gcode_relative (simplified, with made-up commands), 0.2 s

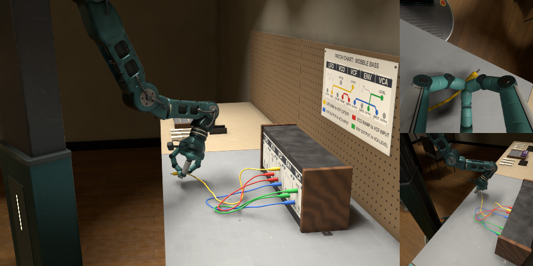R 378 28 34, -16 46 -87, 66 71 25, 2, tips 0 -11 135, 6 3 133, -10 6 135. Base. Camera -483 -1096 576, 62 73 -27, 76 -65 -2

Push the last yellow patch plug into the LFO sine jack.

G91 G1 X2.5 Y1.3 Z0.3 A0.5 B-5.7 C-3.2 S0.0
